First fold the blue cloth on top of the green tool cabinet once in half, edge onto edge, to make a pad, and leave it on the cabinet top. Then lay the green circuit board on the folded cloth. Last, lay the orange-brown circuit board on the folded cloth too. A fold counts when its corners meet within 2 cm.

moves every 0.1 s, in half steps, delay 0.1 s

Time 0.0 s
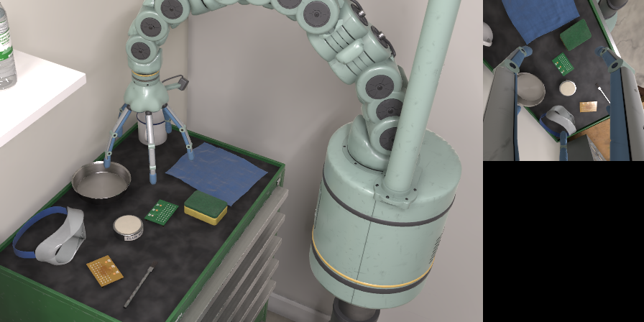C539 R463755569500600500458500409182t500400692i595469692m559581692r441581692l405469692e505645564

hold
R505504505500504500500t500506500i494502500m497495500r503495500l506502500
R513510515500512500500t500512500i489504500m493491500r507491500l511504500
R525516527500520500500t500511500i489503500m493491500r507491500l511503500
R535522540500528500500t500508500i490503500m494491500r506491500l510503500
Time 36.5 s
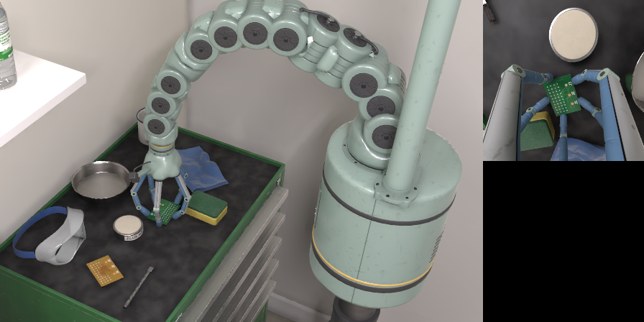C539 R470804573500600500511500599073t500457691i534489691m521529690r471540691l468490690e494679568

R500452500m490494498r509482497l513507497
R498456500i489504497m494492498r510486497l509503498
R498476500
Rt500508499i489504498m494492498r505493499l506502499
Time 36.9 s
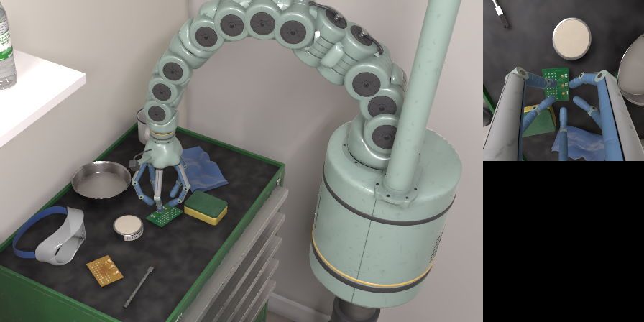C539 R471795573499600500511501599044t500471689i524492688m514520688r482525688l479493687e496671567

Rt500496503i505498504m504505504r498503503l494498504
Rt500498503i507498504m504506504r499501503
Rt500498502r500500502
Rt500503499i496501499m498497499r502497499l503501499
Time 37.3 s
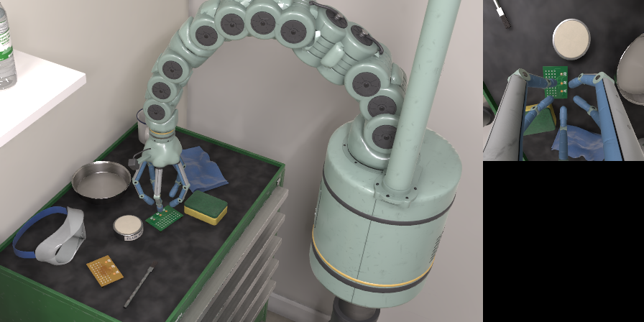C539 R471795573500600499511501599047t500470691i526491691m516522691r482525691l474492691e496671567

R504510493t500501500i501500500m501501500r501499500l499500500
R506522481r500500501
R507530475
R506530479
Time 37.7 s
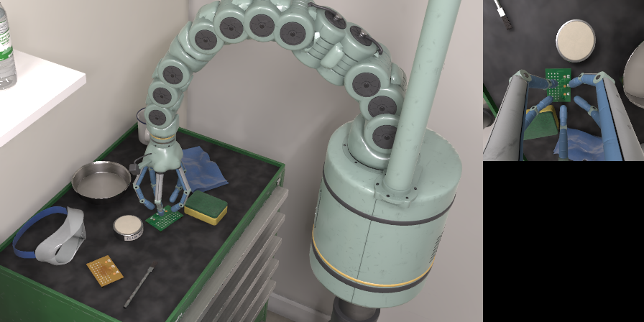C539 R471798570500600499511501599045t500472691i527491691m517523691r483524691l474491691e496672566

R507526487
R506524493
R502516498
R500508500
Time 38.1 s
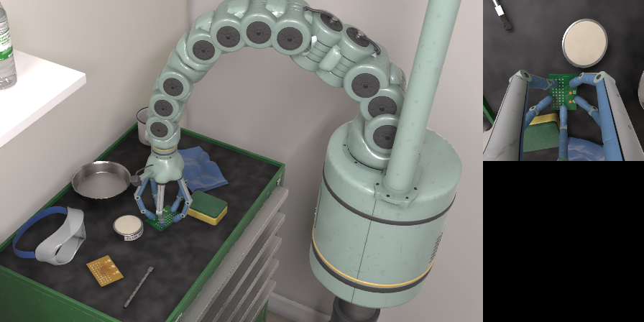C539 R472803568500600500511500599045t500472691i527491691m517523691r483523691l473491691e495677564

R500508500500500500500m500500501
hold
Rl499500501
R497508505500494500500i500500501
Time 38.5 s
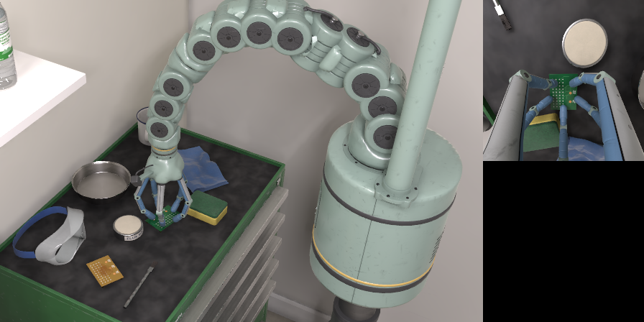C539 R472803568500600500511500599045t500472691i527491691m517523691r483523691l473491691e495677563

R493508513500486500500
R492508519500480500500r500500501
R491508523500476500500
R492508521500476500500
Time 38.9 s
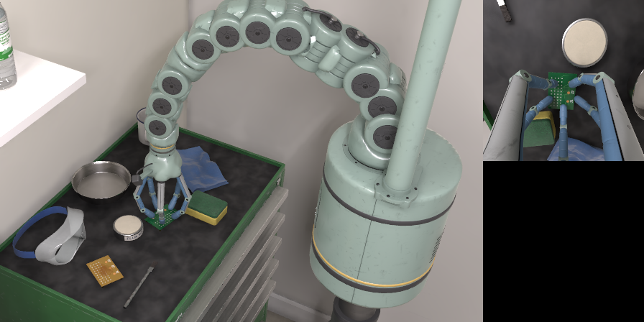C539 R471803571500600500500500600043t500472691i526492691m517523692r484522691l473491691e494677565

R490508520500478500500i503499501
R493498515500484500500t500499500r498503501l498499501
R498484508t500498501i504499502r497504502l497499502
R500474502t500493501i508497501m504505500r494508501l493498501
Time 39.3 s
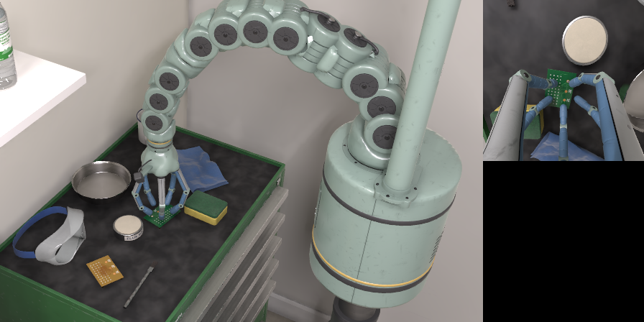C539 R469802574500600500486500599045t500471691i528491692m517523692r483523692l472491692e494678568

R500470500t500489500i511496500m507510500r493510500l489497500
R500480500t500485500i514495499m510513500r491512499l486495499
Rt500484500i515495499m510514500r491512499l485495499
Rt500484499i515495499m510514499r491513499l484495499
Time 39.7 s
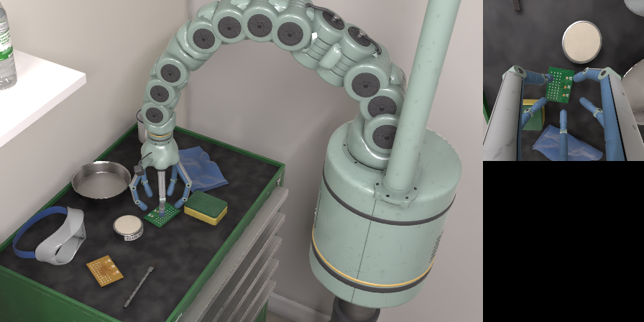C539 R469797574500600500486500599070t500459692i539487692m524533692r476533692l461487692e495673568

hold
Rt500495500
Rm501501500
hold
hold
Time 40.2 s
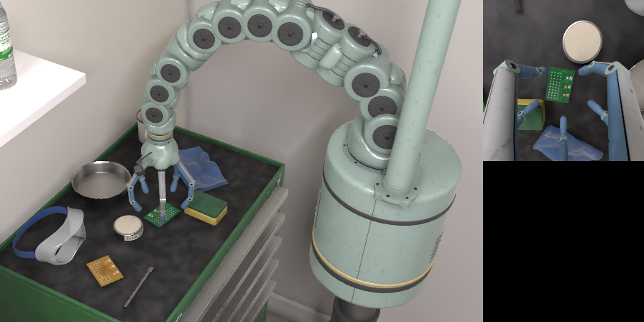C539 R469797574500600500486500599102t500443692i554483691m534546691r467546691l446482691e495673568

R500502500500510500500i501500500
R498504498500520500500
R498506498500528500500
R499506496500532500500
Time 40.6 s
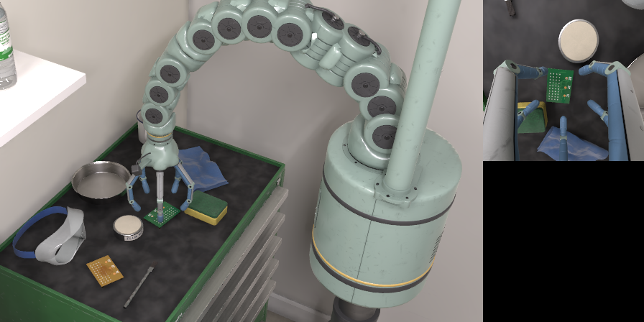C539 R469798574500600500496500600102t500443692i554482691m534546691r467546691l446482691e495674568

R499506496500532500500
R499506496500532500500
R498512498500530500500
R498518498500524500500
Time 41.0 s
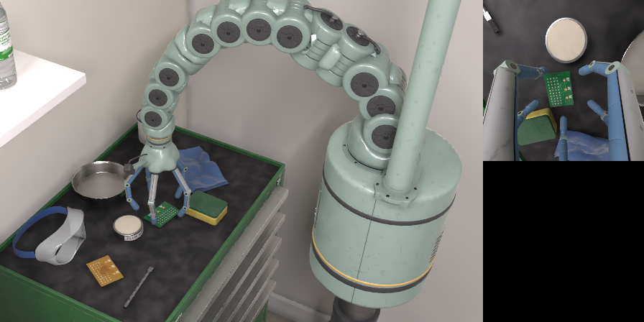C539 R469799573500600500520500598102t500443692i554482691m534546691r467546691l446482691e495675567

R498522498500514500500
R500522498t500503499i497501500m498498500r502498500l503501500
R502514498t500508499i492503500m495493500r505493500l508503500
Rt500512500i488504500m493490500r507490500l512504500
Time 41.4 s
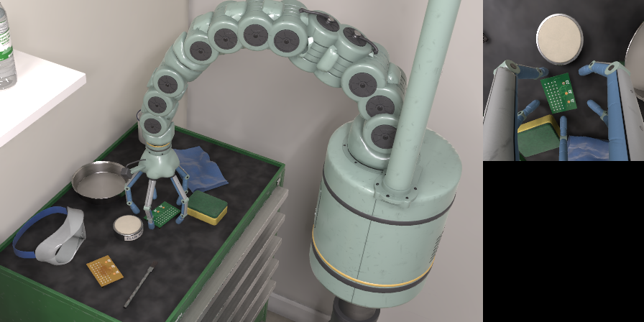C539 R469804572501600500529500596098t500445691i553483691m533545691r467545691l447483691e493679567

R502502498t500512500i489504500m493490500r507490500l511504500
R502502498t500511500i489504500m493490500r507490500l511504500
R502500498t500499500i489504500m493491500r500501500l511504500
R502500498t500498500i489504500m493491500l511504500
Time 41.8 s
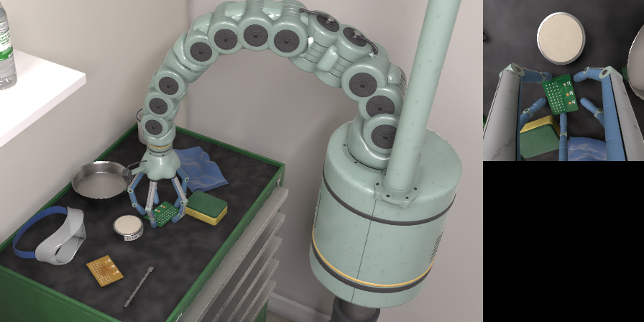C539 R469804572500600500528500596076t500454692i538488691m523532691r472538692l462488691e494679567

R502502498t500503499i499500499m499499499r503496499l501500499
Rt500509499i495502498m498497498r507490498l506502498
Rt500513498i489504496m494492497r510486497l513504496
Rt500514498i487504497m493490497r511485497l515505497
Rt500511498i492503498m496495499r509487498l511504498
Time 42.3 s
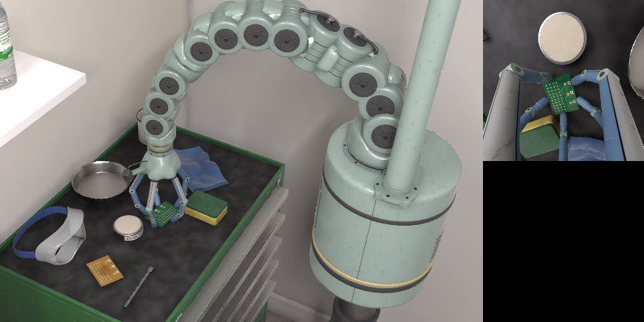C539 R470804572500600500528500596070t500455691i532490690m519526690r473538691l466489691e494679566

Rt500507499i497501500m499499500r506492499l505502499
Rt500505500i495502499m498497499r506492499l506502499
Rt500506499i494502498m497496498r507490498l507502498
Rt500508499i492503498m496494498r508489498l509503498
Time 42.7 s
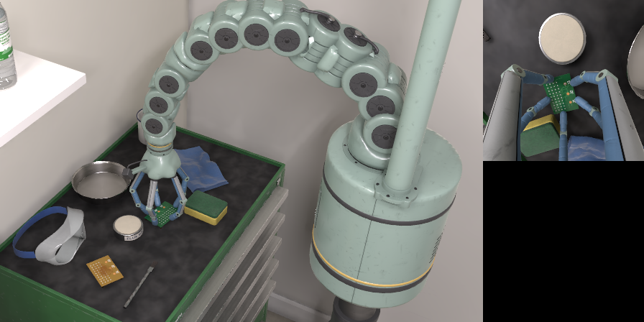C539 R470803572500600499528500596063t500460691i530490690m518524690r475535690l469490690e494679567

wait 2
R500504500t500506499i494502498m497496498r507490498l507502498
R500500500t500498500i505498500m504506500r502498500l496499500
Rt500488501i518494501m512517502r495507501l483495501
R502500500t500485501i522493501m515520502r493510501l479493501
Rt500485501i516495501r492511501
Rt500490500r497505500
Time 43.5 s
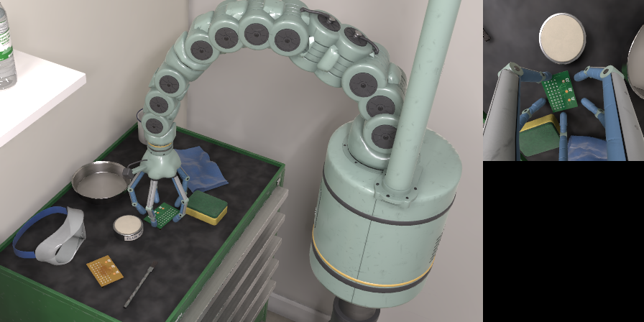C539 R470803572500600500528500596086t500451691i546485691m528539691r471540691l454485691e494678567

R500502500t500493500
hold
hold
R502502500t500500501
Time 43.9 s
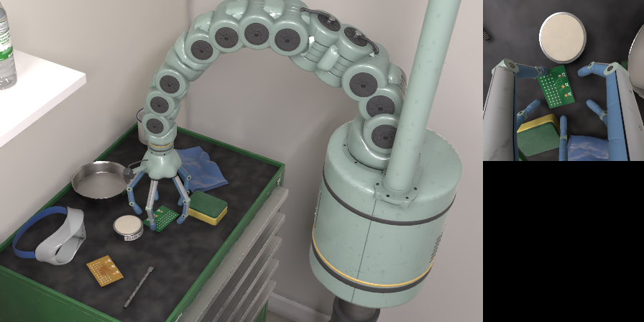C539 R470803572500600500528500596100t500442691i552483691m532544691r467545691l448483691e494678567

Rt500501501
Rt500502501
Rt500502500
Rt500503500
R500506500t500503500
R500508500t500503500
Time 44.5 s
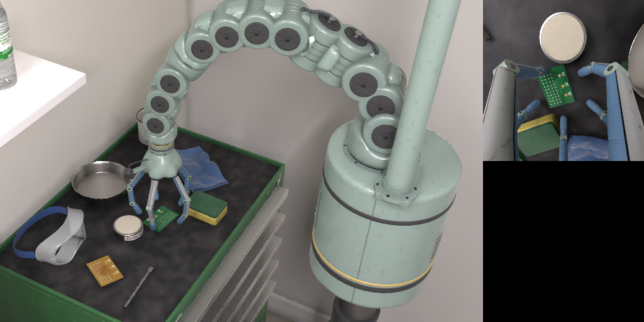C539 R470803572500600499529501596100t500442692i552483691m532544691r467545691l448483691e494678567

R502510500t500503500
R502512502t500503500
hold
Rt500504501
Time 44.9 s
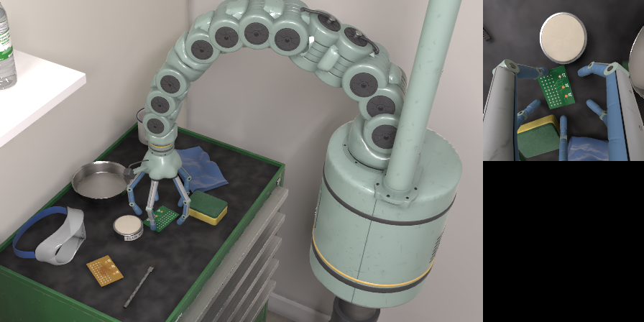C539 R470804572499600499528501596099t500443691i552483691m532544691r467545691l448483691e494679567

hold
hold
R502500502t500500501i505499500m503503500r498503500l496499500
R500490500t500499501
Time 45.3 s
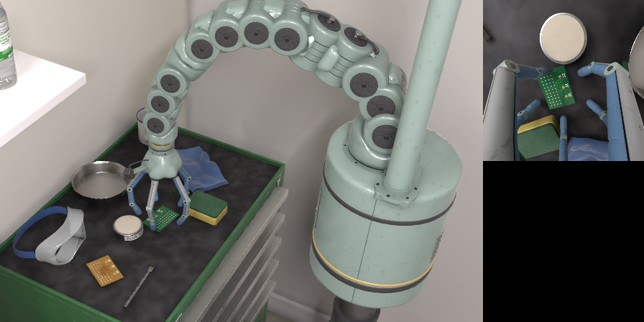C539 R470804572499600498528502596099t500444691i552483691m532545691r467545691l448483691e494679568

R495484497504498499500t500499501
R489482492t500498500
R486484489502496500500l499500500
R486490489500496500500
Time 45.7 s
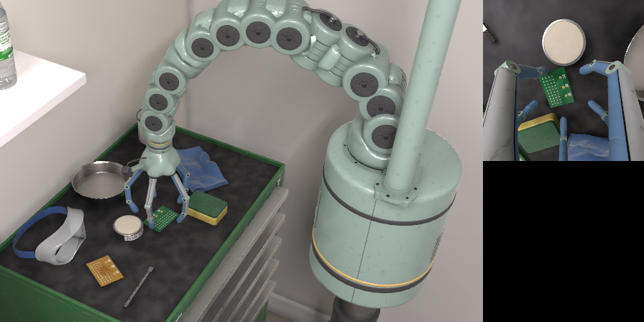C539 R469801571500600500527500596105t500442692i556482691m535548691r465548691l445482691e494676566

R491494494500496500500
hold
hold
hold
R500512498t500501499i499500500r500499500l501500500
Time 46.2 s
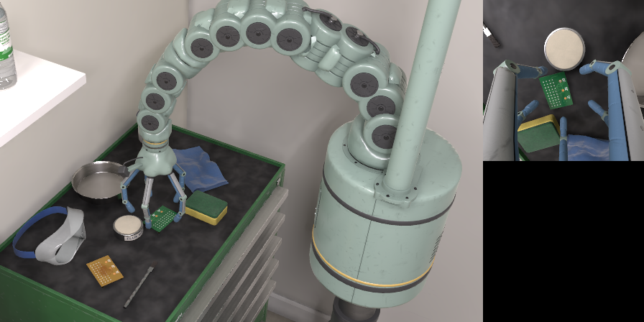C539 R467799570500600500525500597105t500441692i556482691m535548691r465548691l444482691e494676564

R500522498
R500524498
R500522498
R500514498
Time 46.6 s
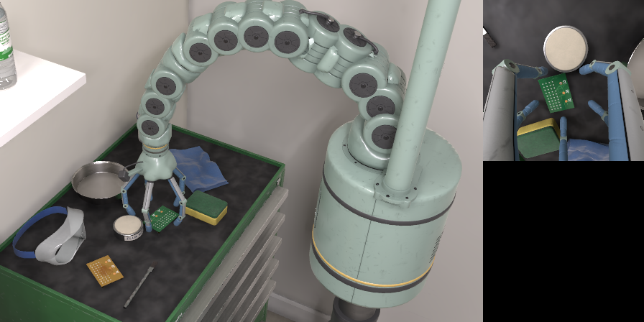C539 R467803569500600500525500597104t500442691i556482691m535548691r466547691l445482691e493679564

hold
Rm500499500
hold
hold
R500504502
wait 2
R500502500500502500500t500503500i497501500m498498500r502497500l503501500
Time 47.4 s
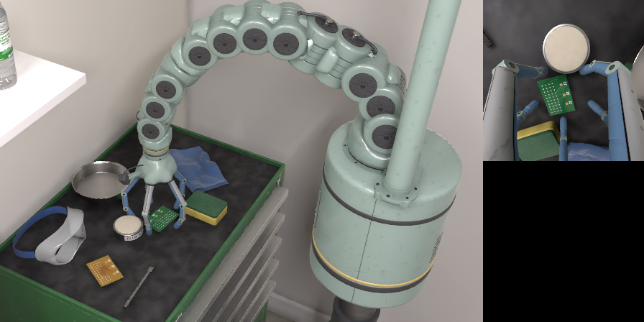C539 R467805569500600500525500597104t500442691i556482691m534547691r466547691l445482691e492680564

R502500498t500509500i492503500m495493500r505493500l508503500
R505498497t500512500i488504500m493490500r507490500l512504500
R505500497t500512500i489504500m493490500r507490500l512504500
R503500496t500511500i489504500m493490500r507490500l511504500
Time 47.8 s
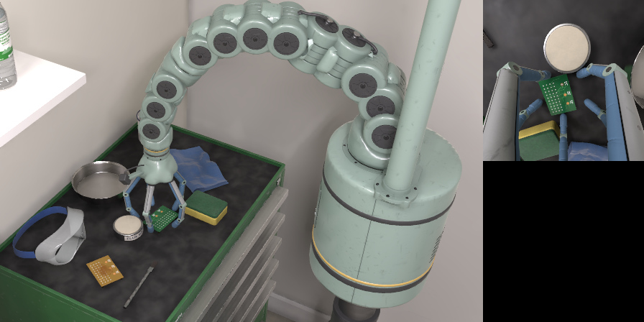C539 R468804569500600500526500597084t500453691i546485691m528539691r471539691l454485691e493680564

R505500497t500499500i489504500m493490500r500501500l511504500
R505500497i489504500m493490500l511504500
R505502497t500502500i499500500m500499500r501498500l501500500
Rt500508499i497501499m498498499r506492499l504501499
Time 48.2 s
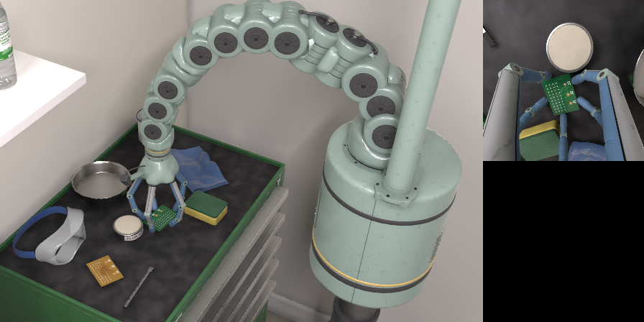C539 R469804568500600500526500597075t500453691i534489691m520528691r471540692l464488692e493679563

Rt500512498i490503497m494492497r509487498l510503497
Rt500514498i487504496m492489496r511484497l515505496
Rt500513498m494491497
Ri491503498m495493498l515505496
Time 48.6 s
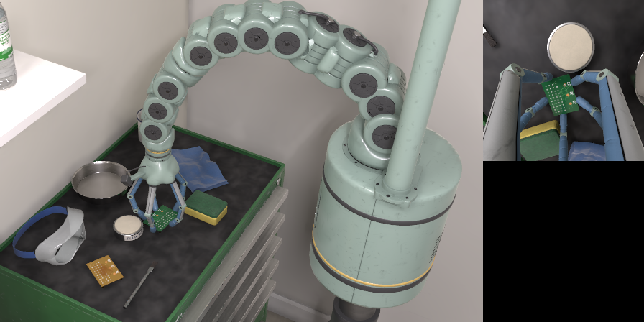C539 R469805568500600500526500597070t500456691i531490690m519526690r472539692l465489691e493679563

hold
Ri492502498r510484497
hold
Rm494494498r510484497
Ri491502498m494494498r510484497
Ri491502498m494494498r510484497
Ri491502498m493494498r509484497
Ri491502498m493494498r509483497l515506496
Ri491502498m493494498r509483497l515506496
R500500500i492502498m493495498r509483496l515506496
R500492500i492502498m493495498r509483496l515506496
R500482500i492501498m493495498r509483496l515506496
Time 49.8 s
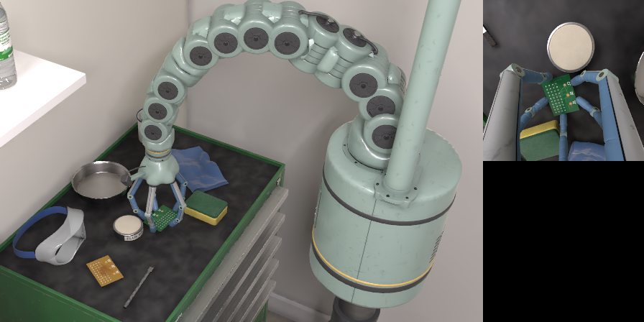C539 R469805568500600500526500597070t500456691i531490690m519526690r472538691l465489691e493679563

R500468500i492501498m493495498r508483497l515506496
R498458500i492501498m493495498r508483497l515506496
R498460500i492501498m493495498r508483497l515506496
R500468500i492501498m493496498r508483497l515506496
